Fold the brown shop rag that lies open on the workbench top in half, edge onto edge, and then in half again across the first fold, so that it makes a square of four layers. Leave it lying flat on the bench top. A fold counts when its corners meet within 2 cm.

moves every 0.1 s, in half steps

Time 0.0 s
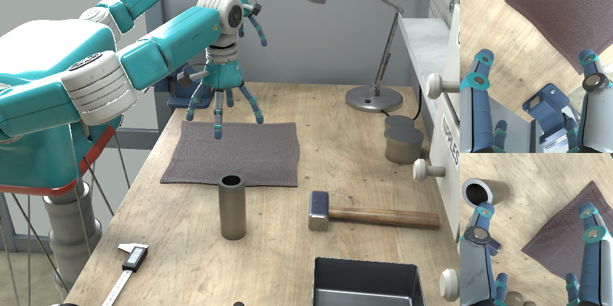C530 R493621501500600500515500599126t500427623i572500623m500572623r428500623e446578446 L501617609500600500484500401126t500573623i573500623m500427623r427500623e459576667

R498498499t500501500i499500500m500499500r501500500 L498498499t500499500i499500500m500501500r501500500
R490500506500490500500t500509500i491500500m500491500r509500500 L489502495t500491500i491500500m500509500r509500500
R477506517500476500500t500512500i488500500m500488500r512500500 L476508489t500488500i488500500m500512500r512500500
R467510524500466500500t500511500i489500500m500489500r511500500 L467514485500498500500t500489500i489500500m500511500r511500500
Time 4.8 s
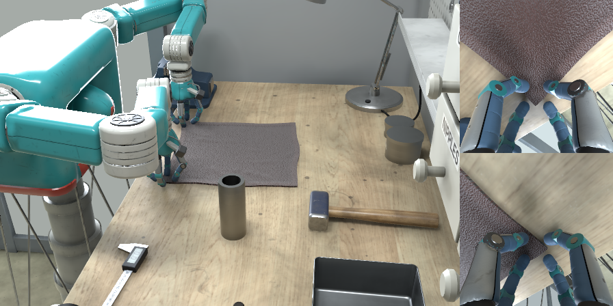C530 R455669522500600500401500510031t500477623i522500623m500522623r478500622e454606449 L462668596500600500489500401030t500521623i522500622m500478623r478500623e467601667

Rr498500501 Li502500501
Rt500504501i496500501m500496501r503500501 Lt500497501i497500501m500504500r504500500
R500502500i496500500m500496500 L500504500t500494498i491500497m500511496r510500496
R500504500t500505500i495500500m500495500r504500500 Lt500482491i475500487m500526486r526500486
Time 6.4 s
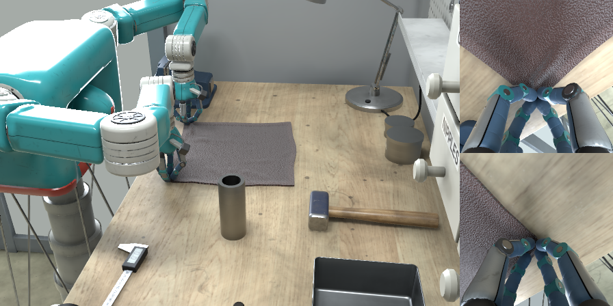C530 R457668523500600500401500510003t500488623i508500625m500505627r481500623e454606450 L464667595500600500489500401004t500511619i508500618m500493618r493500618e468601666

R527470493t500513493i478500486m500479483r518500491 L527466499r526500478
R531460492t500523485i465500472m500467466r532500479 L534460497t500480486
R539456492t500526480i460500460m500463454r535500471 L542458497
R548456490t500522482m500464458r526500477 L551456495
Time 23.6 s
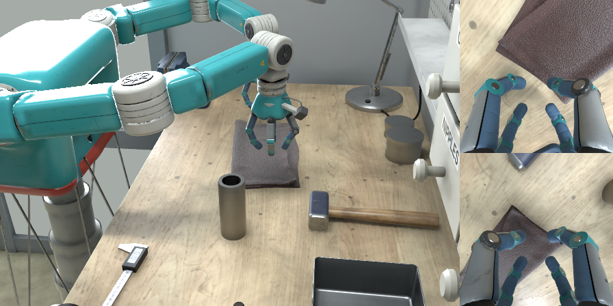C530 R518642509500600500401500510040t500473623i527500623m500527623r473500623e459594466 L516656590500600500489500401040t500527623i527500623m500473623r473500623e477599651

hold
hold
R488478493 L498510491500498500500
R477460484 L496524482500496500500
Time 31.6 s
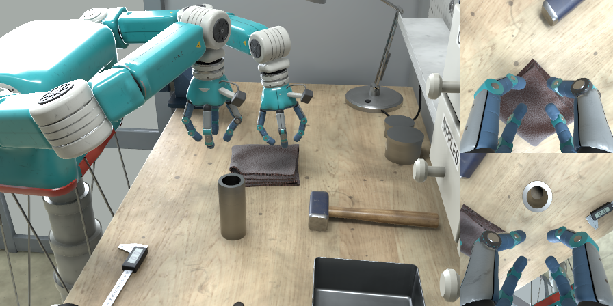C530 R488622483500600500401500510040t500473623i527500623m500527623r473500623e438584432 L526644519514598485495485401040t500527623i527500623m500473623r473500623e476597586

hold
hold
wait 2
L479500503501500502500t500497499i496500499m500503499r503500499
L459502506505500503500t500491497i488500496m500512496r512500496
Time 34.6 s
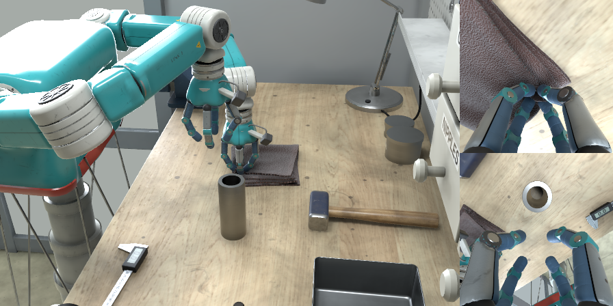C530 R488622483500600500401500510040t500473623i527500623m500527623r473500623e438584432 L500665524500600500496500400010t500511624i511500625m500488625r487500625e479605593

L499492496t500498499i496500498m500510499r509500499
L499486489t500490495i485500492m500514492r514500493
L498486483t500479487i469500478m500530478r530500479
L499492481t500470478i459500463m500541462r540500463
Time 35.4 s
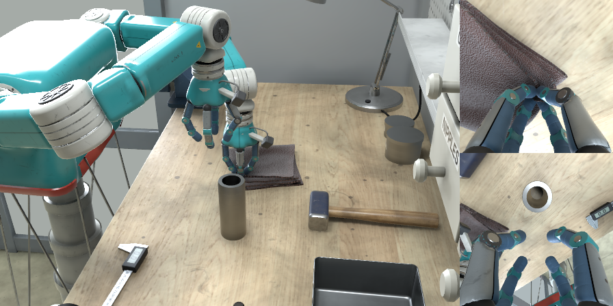C530 R488622483500600500401500510040t500473623i527500623m500527623r473500623e438584432 L501664519500600500496500400004t500509624i509500625m500491625r490500625e477605587

Lt500516500i515500499m500485498r485500498
Lt500518500i518500499m500482498r482500498
Lt500519502i520500501m500480500r481500500
Lt500508501i511500501m500489501r490500501
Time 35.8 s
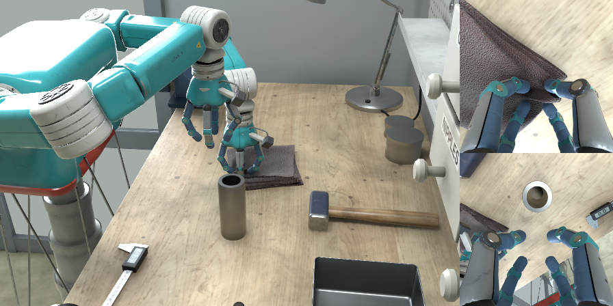C530 R488622483500600500401500510040t500473623i527500623m500527623r473500623e438584432 L501664519500600500496500400036t500526623i523500623m500477622r476500622e477605587

Lt500501500i504500500m500496501r497500501
Lt500498500m500501501
Li499500500
L499496502r501500500
hold
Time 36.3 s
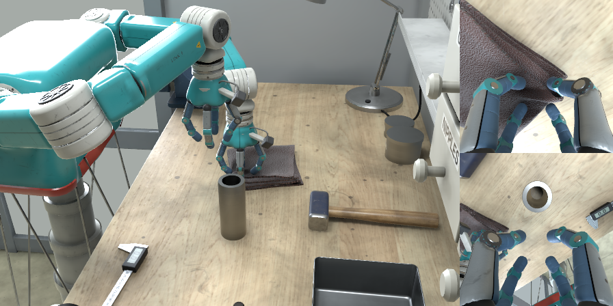C530 R488622483500600500401500510040t500473623i527500623m500527623r473500623e438584432 L501664519500600500496500400041t500527623i527500623m500473623r473500623e477605588

L498494499
hold
L498492499
L498482501
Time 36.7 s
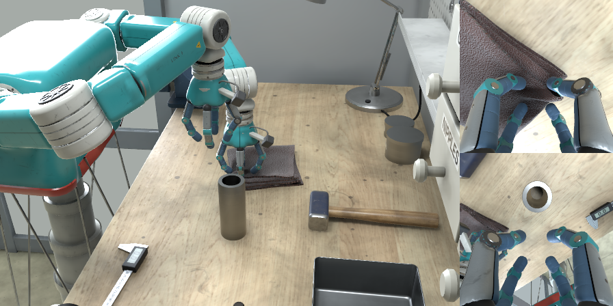C530 R488622483500600500401500510040t500473623i527500623m500527623r473500623e438584432 L501663519500600500496500400040t500527623i527500623m500473623r473500623e477605587

L498470501
L498458499
L500450500
L509440506499500498500
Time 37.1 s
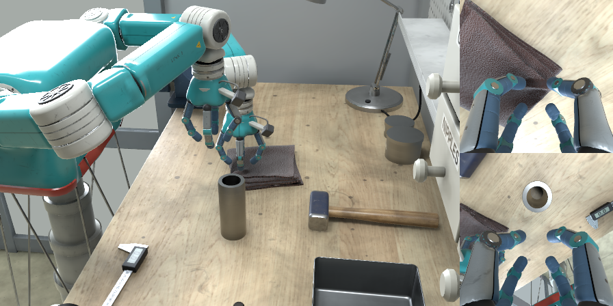C530 R488622483500600500401500510040t500473623i527500623m500527623r473500623e438584432 L501657519500600500496500400040t500527623i527500623m500473623r473500623e477600587

L520432511497500497500
L531422515495500495500
L540418519495500495500
L546420521495500495500
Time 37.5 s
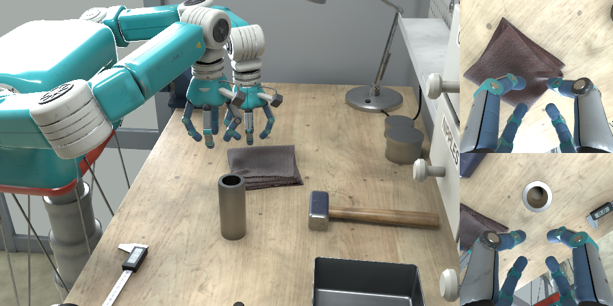C530 R488622483500600500401500510040t500473623i527500623m500527623r473500623e438584432 L508640522503600497495497400040t500527623i527500623m500473623r473500623e477592590

L553424525495500495500
L553434525495500495500
L553444525495500495500
L548456521497500495500
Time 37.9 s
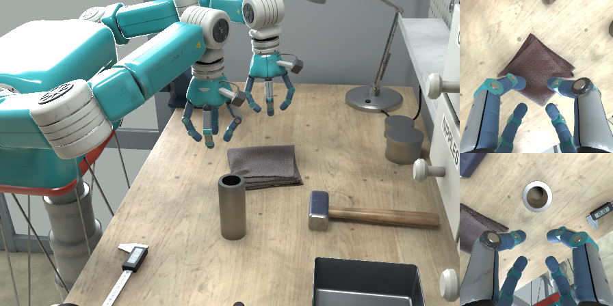C530 R488622483500600500401500510040t500473623i527500623m500527623r473500623e438584432 L518627526507600494496494400040t500527623i527500623m500473623r473500623e475586589

L541464517497500495500
L522478510
hold
L499498502
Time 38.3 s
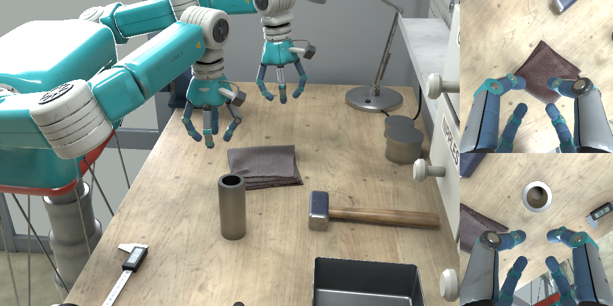C530 R488622483500600500401500510040t500473623i527500623m500527623r473500623e438584432 L526621529509599492495492400040t500527623i527500623m500473623r473500623e473585586

hold
R499498502t500504500i496500500m500496500r504500500 L497498503
R512500516t500504499i494500498m500493498r506500498 L487496525
R528504528501498498500t500513495i480500492m500480492r519500492 L474496549501500502500
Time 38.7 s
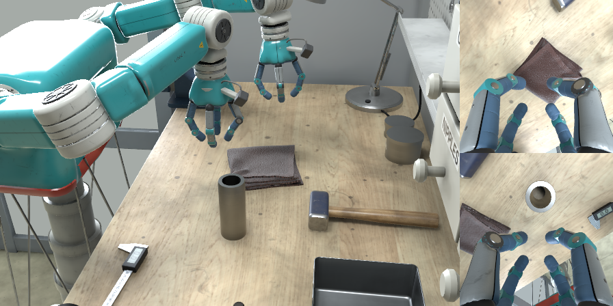C530 R490622484500600500401500510033t500476623i523500622m500523623r477500622e439585433 L524621533509599492495493400040t500527623i527500623m500473623r473500623e475584590

R537508539501496496500t500504499i494500498m500493498r506500498 L470498566
R539510539t500511495i485500493m500484492r515500493 L466498563503498503500
R543514540501498496500t500495503i508500504m500509504r492500504 L466496559503498503500
R546520545501498496500 L467496560
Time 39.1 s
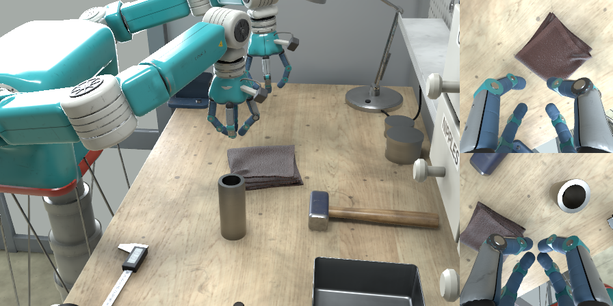C530 R499625493503600501400503508017t500483621i514500619m500514619r486500619e446586441 L517622546507600494497494400040t500527623i527500623m500473623r473500623e480583610

R551526551501496496500 L469496562501500504500
R552530553e535510561 L469496562503500505500
R554536554501498496500 L467498560503498503500
R554540552501498496500 L468496558503498503500
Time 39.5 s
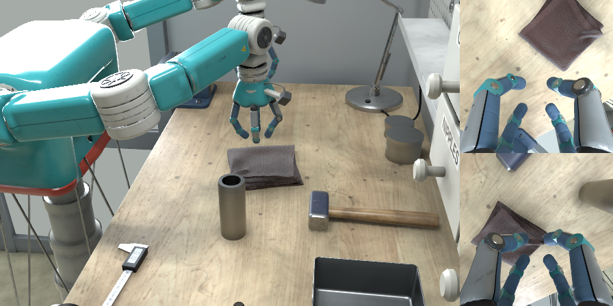C530 R511633505504600501400504506031t500478623i522500623m500522623r478500623e454589454 L511622560505600496498496400040t500527623i527500623m500473623r473500623e480583625

R551546549501498496500 L470496558503500503500
R548548546501498496500 L470498558503500503500
R541550540501496496500 L470498558503498505500
R534548534501496496500 L470496558
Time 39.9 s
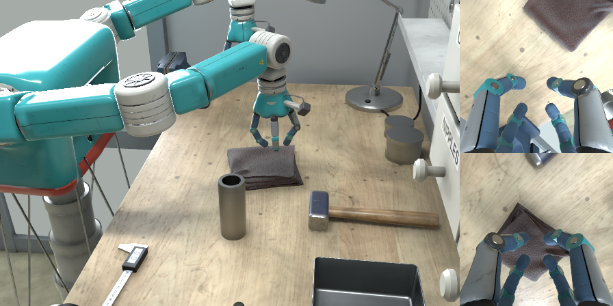C530 R521644514506600502400506503032t500477623i522500623m500523623r478500623e459596468 L505622572503600498498498400040t500527623i527500623m500473623r473500623e477583638

R528544528501498496500 L470496556503500503500
R524542525499498496500 L470496556503500503500e480496553
R521536522501498496500 L470498556e476492552
R516530517501498496500 L471498554501498502500
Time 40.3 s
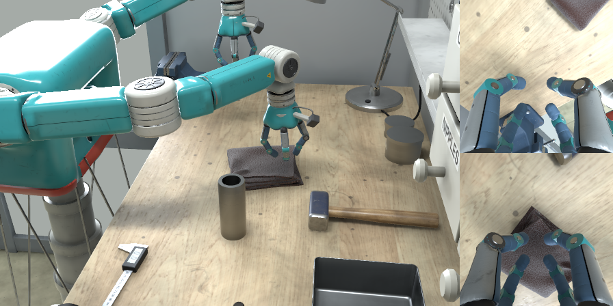C530 R527654519508600502400508502032t500477623i522500623m500523623r478500623e461601477 L499622585501600499499499400040t500527623i527500623m500473623r473500623e473582650

R508516510 L481498532
L493496511501500502500
hold
hold
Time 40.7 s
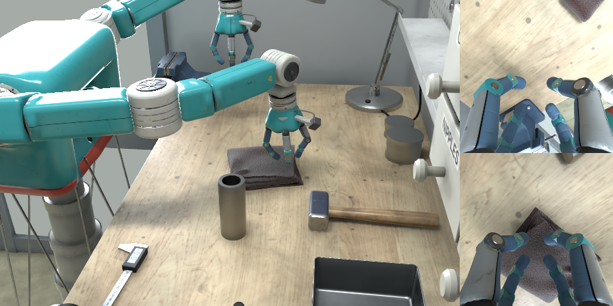C530 R527655520509600502400509502032t500477623i522500623m500523623r478500623e461603479 L497621587500600500499500400040t500527623i527500623m500473623r473500623e471582653

R506514502501500498500
R512530501501500496500
R510540501501500496500 L498498499
R506538502501500496500
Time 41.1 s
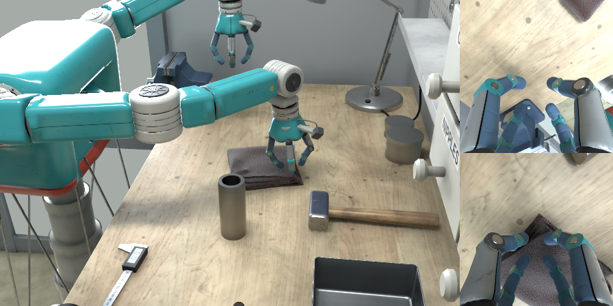C530 R530662520511599503401511502032t500477623i522500623m500523623r478500623e461606480 L497621587500600500499500400040t500527623i527500623m500473623r473500623e471582653

R500532500
R498524499501500496500t500504500i496500500m500496500r503500500
R496514501t500504498i495500498m500494498r505500498
Rt500512495i484500493m500483493r516500493
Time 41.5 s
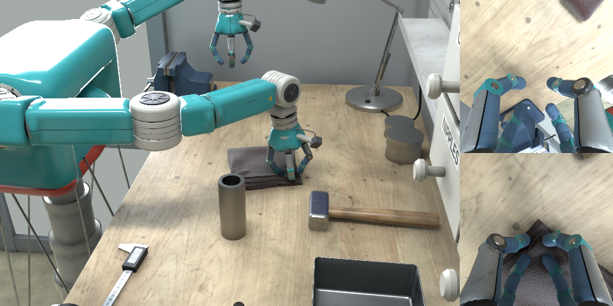C530 R529666520513599504401513502025t500481622i519500622m500519622r480500622e461609479 L497621587500600500499500400040t500527623i527500623m500473623r473500623e471582653

Rt500505500i496500500m500496500r504500500
R498500499t500506502i495500502m500495502r505500502
R496498499t500502501i498500501m500499501r502500501
Rt500513493i482500490m500481490r519500490
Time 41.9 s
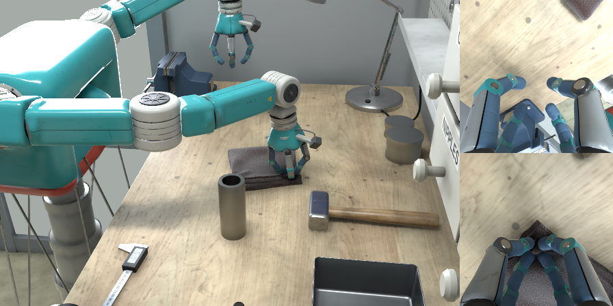C530 R529667520513599504401513502011t500488623i512500622m500512622r488500622e461610478 L497621587500600500499500400040t500527623i527500623m500473623r473500623e471582653

Rt500524483i468500475m500468475r532500475
Rt500524482i466500471m500466471r533500472
R496498499i468500472r529500474
hold
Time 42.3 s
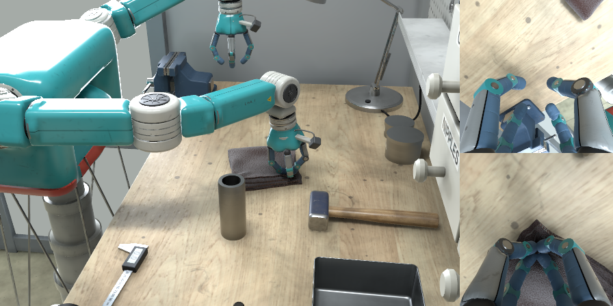C530 R529667520513599504401513501003t500492620i509500620m500509620r493500619e461610478 L497621587500600500499500400040t500527623i527500623m500473623r473500623e471582653

Rr529500474
hold
R498490499e500488500
R500482500
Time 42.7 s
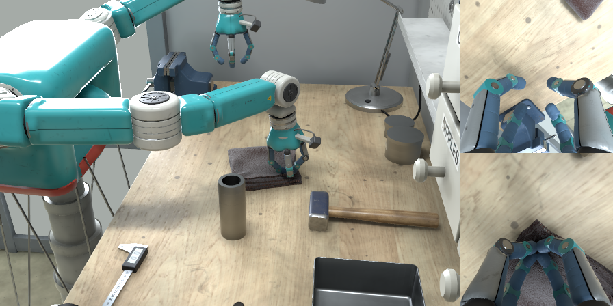C530 R529666520513599504401513502003t500492620i509500620m500509620r493500619e461609478 L497621587500600500499500400040t500527623i527500623m500473623r473500623e471582653

R502476501
R504480501
R511486499
R515496498
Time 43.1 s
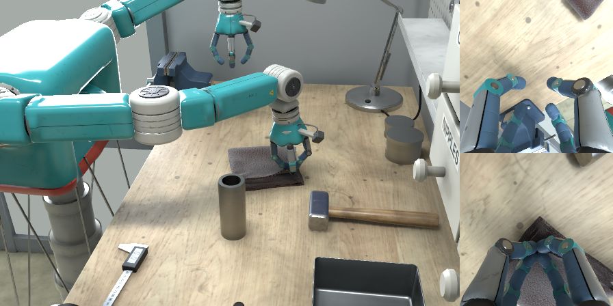C530 R531663520513599504401513502003t500492620i509500620m500509620r493500619e461607480 L497621587500600500499500400040t500527623i527500623m500473623r473500623e471582653

R515504500
R510506501t500520484i469500473m500469473r528500475
R506502500t500512491i478500484m500478484r520500485
Rt500495499i499500497m500499497r499500498
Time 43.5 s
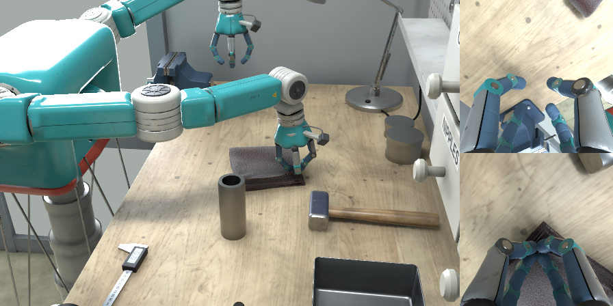C530 R533664520513599504401513502003t500492620i509500620m500509620r493500619e461608484 L497621587500600500499500400040t500527623i527500623m500473623r473500623e471582653

Rt500483503i515500503m500515503r482500504
R498496501t500480504i518500503m500518503r479500504
Rt500483504i519500504m500520504r480500505
Rt500493502i510500502m500510502r490500502
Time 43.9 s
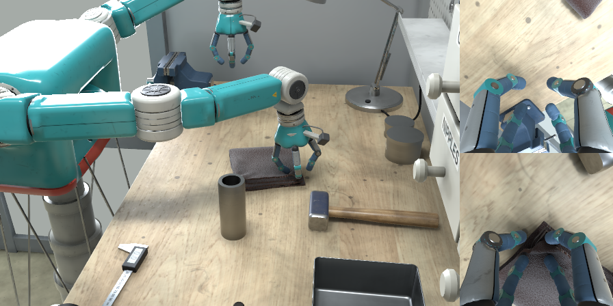C530 R533664520513599504401513502040t500473623i526500623m500526623r474500623e461608484 L497621587500600500499500400040t500527623i527500623m500473623r473500623e471582653

Rt500499500i503500500m500503500r497500500
hold
Rm500499500
R498496499i499500500
hold
R498494501
hold
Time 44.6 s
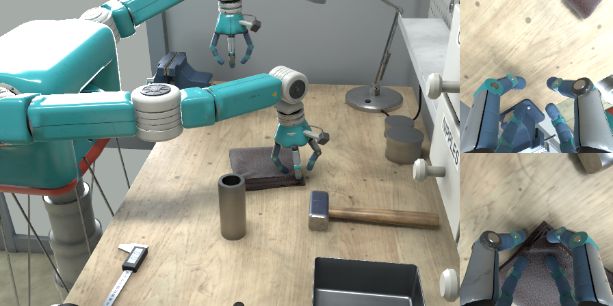C530 R533664520513599504401513502040t500473623i527500623m500527623r473500623e461608484 L497621587500600500499500400040t500527623i527500623m500473623r473500623e471582653

R498492499
R498480499
R498466499501500498500
R498452501501500496500
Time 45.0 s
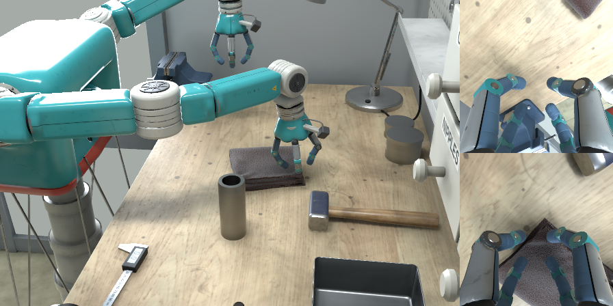C530 R533659520514599504401514502040t500473623i527500623m500527623r473500623e461606484 L497621587500600500499500400040t500527623i527500623m500473623r473500623e471582653

R498444501
R497434505502500499500
R495426509503500497500
R492418514
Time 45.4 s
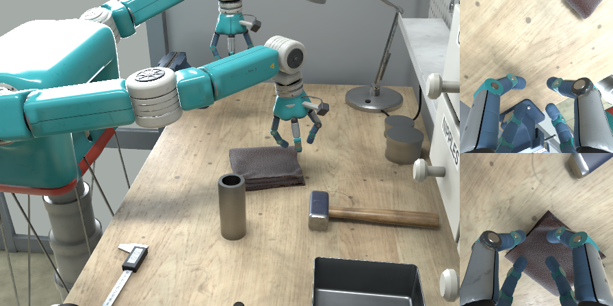C530 R533645521516599505401516502040t500473623i527500623m500527623r473500623e461599482 L497621587500600500499500400040t500527623i527500623m500473623r473500623e471582653

R490412522501500498500
R490414528502498499500
R491420527503498497500
R490430522
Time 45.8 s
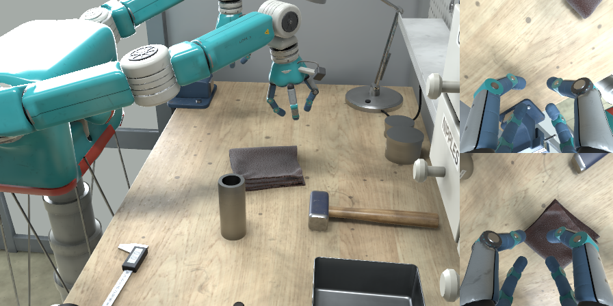C530 R531627526518598507402518501040t500473623i527500623m500527623r473500623e460590488 L497621587500600500499500400040t500527623i527500623m500473623r473500623e471582653

R490444520501500498500
R494468515
hold
R498496499
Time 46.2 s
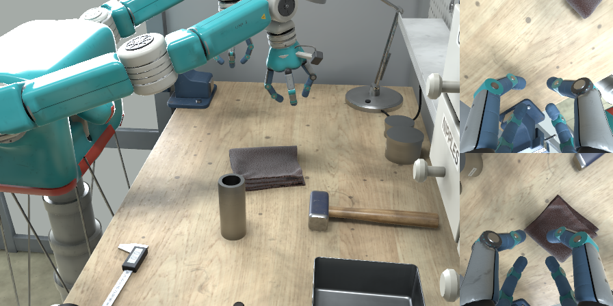C530 R531622529518598507402518501040t500473623i527500623m500527623r473500623e458586492 L497621587500600500499500400040t500527623i527500623m500473623r473500623e471582653

hold
hold
hold
hold
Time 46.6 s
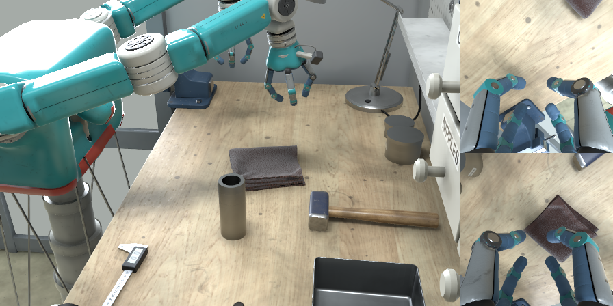C530 R531622529518598507402518501040t500473623i527500623m500527623r473500623e458586492 L497621587500600500499500400040t500527623i527500623m500473623r473500623e471582653

hold
hold
hold
hold
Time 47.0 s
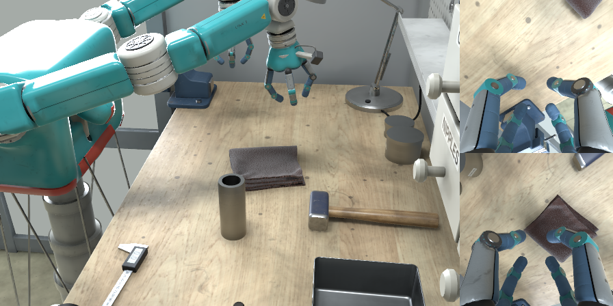C530 R531622529518598507402518502040t500473623i527500623m500527623r473500623e458586492 L497621587500600500499500400040t500527623i527500623m500473623r473500623e471582653

done
